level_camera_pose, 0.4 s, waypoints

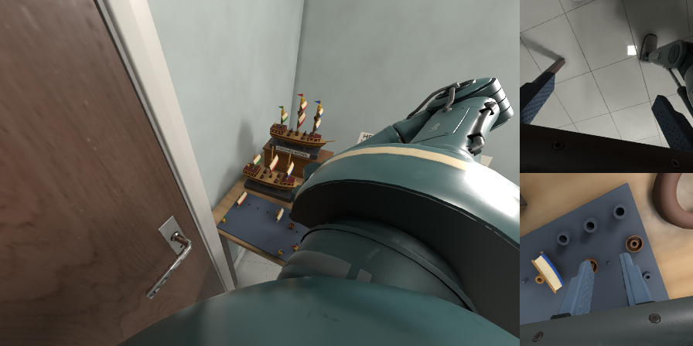R 163 536 369, 4 100 6, 78 0 -63, 31. L -315 546 -375, 0 100 -2, 66 1 75, 110. Base. Head -49 41. Camera 622, 0 66 75, 100 0 0
R541634342504600506578500437031 L421637156500600498566501575110 B500500500 E500500

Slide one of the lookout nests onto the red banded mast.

R548645336500600500575501434031
